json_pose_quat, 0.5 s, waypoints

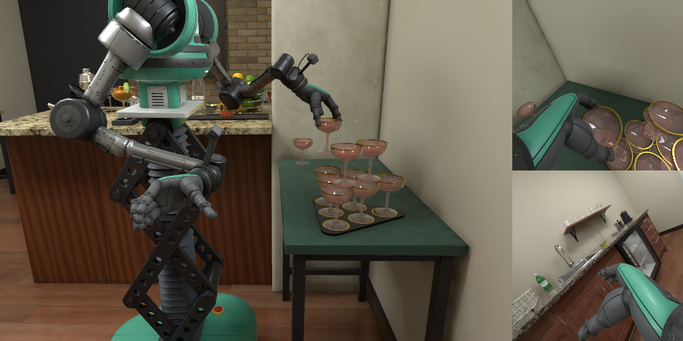R 119 -543 215, 31 -93 -20, -92 -34 17, 96, tips 15 -12 123, 21 106 124, 4 106 125, -13 107 122, -28 104 102. L 465 85 266, 32 -32 -89, -70 -71 0, 83, tips 15 2 125, 24 -96 126, 6 -96 126, -10 -43 56, -22 -42 51. Base. Camera 271 -1140 465, -3 96 -28, 100 3 -1
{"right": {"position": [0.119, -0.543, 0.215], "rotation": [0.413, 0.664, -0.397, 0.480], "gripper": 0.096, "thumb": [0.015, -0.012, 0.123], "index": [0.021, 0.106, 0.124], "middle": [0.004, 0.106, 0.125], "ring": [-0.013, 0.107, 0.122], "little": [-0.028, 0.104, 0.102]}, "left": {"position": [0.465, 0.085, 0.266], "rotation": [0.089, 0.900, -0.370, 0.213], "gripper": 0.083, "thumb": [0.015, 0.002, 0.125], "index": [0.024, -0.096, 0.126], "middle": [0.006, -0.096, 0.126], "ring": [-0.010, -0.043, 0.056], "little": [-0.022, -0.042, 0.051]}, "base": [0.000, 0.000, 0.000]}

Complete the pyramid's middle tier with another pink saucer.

{"right": {"position": [0.119, -0.543, 0.216]}, "left": {"position": [0.479, 0.024, 0.255], "rotation": [0.097, 0.886, -0.400, 0.212], "gripper": 0.069, "thumb": [0.015, -0.011, 0.127], "index": [0.023, -0.088, 0.127], "middle": [0.006, -0.091, 0.126], "ring": [-0.010, -0.042, 0.056], "little": [-0.021, -0.041, 0.052]}}
